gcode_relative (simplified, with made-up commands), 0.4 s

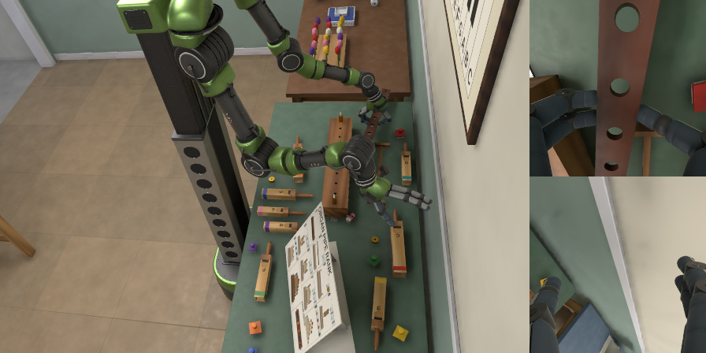R 620 -421 418, 79 -29 -55, 53 -13 84, 126, tips 0 -75 146, 12 74 147, -12 74 147. L 540 313 53, -9 -1 -100, 97 -24 -9, 34, tips 0 25 128, 12 -26 130, -12 -26 130. Base. Camera 492 -1175 1481, -21 62 -76, 98 15 -14

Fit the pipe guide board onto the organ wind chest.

T2 G91 G1 X-32.0 Y-17.8 Z27.6 A-1.6 B5.0 C-24.4 S19.0
T2 M100 (index) 0.0 -1.2 0.0
T2 M100 (middle) 0.0 -1.3 0.7
